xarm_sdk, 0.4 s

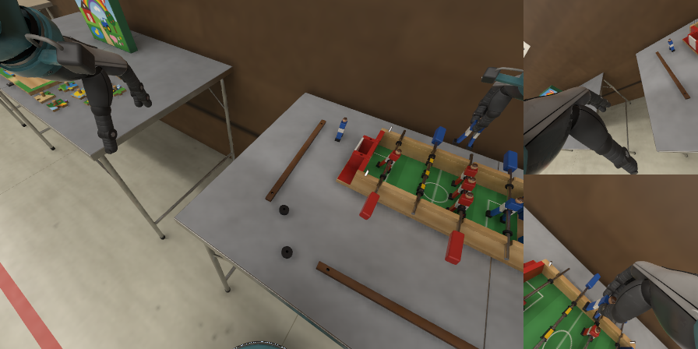R 638 -461 209, 0 0 -100, 89 -45 0, 13, tips 15 32 124, 21 60 125, 5 60 125. L 447 244 319, -3 0 -100, -100 0 3, 96, tips 15 12 123, 21 -106 124, 4 -106 125. Base. Camera 160 6 556, 63 5 -77, 8 -100 0
right.set_servo_cartesian([638.2, -461.0, 209.4, 179.9, 0.2, 63.1])
right.set_gripper_position(114)
right.move_thumb(15.5, 32.5, 124.1)
right.move_index(20.9, 60.5, 125.3)
right.move_middle(4.5, 60.2, 125.4)
left.set_servo_cartesian([447.4, 244.3, 318.9, 178.6, 0.0, -90.0])
left.set_gripper_position(850)
left.move_thumb(15.2, 12.0, 123.1)
left.move_index(21.2, -105.7, 124.2)
left.move_middle(4.1, -106.2, 125.3)
base.move(0.0, 0.0, 0.0)

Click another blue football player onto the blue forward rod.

right.set_servo_cartesian([648.0, -436.6, 157.9, 180.0, 0.2, 60.3])
right.set_gripper_position(0)
right.move_thumb(16.3, 47.8, 118.7)
right.move_index(20.4, 50.7, 122.2)
right.move_middle(4.8, 54.1, 122.8)
left.set_servo_cartesian([447.6, 244.5, 318.7, 178.5, 0.0, -90.0])
